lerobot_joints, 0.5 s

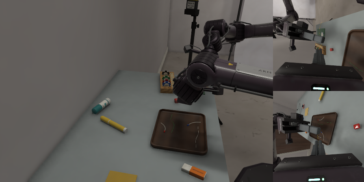R joints 77 19 -72 90 -51 -2 -37, 527 168 108, 17 78 -60, 27 -62 -74, 1. L joints 80 54 -76 72 -65 57 115, 572 180 119, -2 -93 -36, 11 36 -93, 0. Torso joints 573. Camera 591 947 462, 19 -87 -44, -98 -22 0
{"right_j1.pos": 77.2, "right_j2.pos": 19.3, "right_j3.pos": -71.9, "right_j4.pos": 90.5, "right_j5.pos": -51.0, "right_j6.pos": -1.5, "right_j7.pos": -37.2, "right_grip.pos": 1, "left_j1.pos": 80.2, "left_j2.pos": 53.8, "left_j3.pos": -75.9, "left_j4.pos": 71.8, "left_j5.pos": -64.9, "left_j6.pos": 57.1, "left_j7.pos": 115.3, "left_grip.pos": 0, "t1.pos": 573.3}

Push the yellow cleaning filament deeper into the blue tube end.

{"right_j1.pos": 77.3, "right_j2.pos": 19.3, "right_j3.pos": -71.9, "right_j4.pos": 90.4, "right_j5.pos": -51.0, "right_j6.pos": -1.5, "right_j7.pos": -37.2, "right_grip.pos": 4, "left_j1.pos": 80.2, "left_j2.pos": 53.9, "left_j3.pos": -75.8, "left_j4.pos": 71.9, "left_j5.pos": -64.9, "left_j6.pos": 57.1, "left_j7.pos": 115.3, "left_grip.pos": 18, "t1.pos": 573.3}
